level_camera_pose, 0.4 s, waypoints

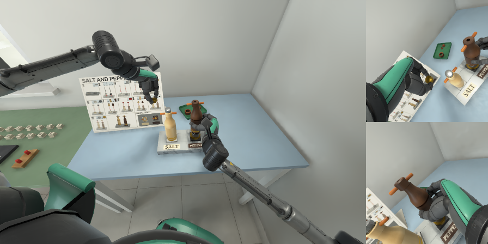R 55 376 394, -56 36 75, 79 -4 61, 46, tips 15 14 124, 21 75 126, 4 76 125, -13 73 122, -28 90 109. L -125 269 410, 1 100 0, -33 0 -94, 9, tips 15 -30 124, 15 -65 126, 7 -45 63, -10 -43 56, -22 -41 51. Base. Head 21 40. Camera 529, -2 70 71, 100 3 0
R514594349444536575579496561046t500500500i500500500m500500500r500500500l500500500 L469567353501600500467500406009t500500500i500500500m500500500r500500500l500500500 B500500500 E500500

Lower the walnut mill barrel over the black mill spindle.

R514594349445537575579496561032t501518497i500490499m500495499r500499500 L463575348500600499518499402000t501486495i503515495l501500500
